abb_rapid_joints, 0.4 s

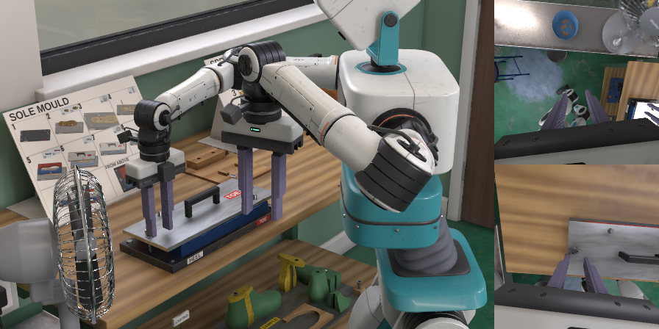R joints 93 7 -99 66 -83 84 -80, 532 -16 84, -1 0 -100, -67 -75 0, 35. L joints 146 74 -111 124 -59 108 -63, 300 321 288, 1 0 -100, 91 -42 0, 45. Torso joints 336. Base. Camera 273 1585 887, 4 -92 -38, -100 -4 -1
T_ROB_R: MoveAbsJ [93.0,7.1,-98.7,65.9,-83.5,83.7,-80.1], vmax, fine, tool0;
T_ROB_R: g_MoveTo 35.3;
T_ROB_L: MoveAbsJ [146.0,73.8,-111.5,124.2,-59.0,108.1,-62.6], vmax, fine, tool0;
T_ROB_L: g_MoveTo 44.6;
Set_torso [335.9];
Set_base [0.0,0.0,0.0];

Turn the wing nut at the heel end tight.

T_ROB_R: MoveAbsJ [92.6,6.9,-98.4,61.9,-83.8,83.7,-88.8], vmax, fine, tool0;
T_ROB_R: g_MoveTo 36.0;
Set_base [0.0,0.1,0.0];
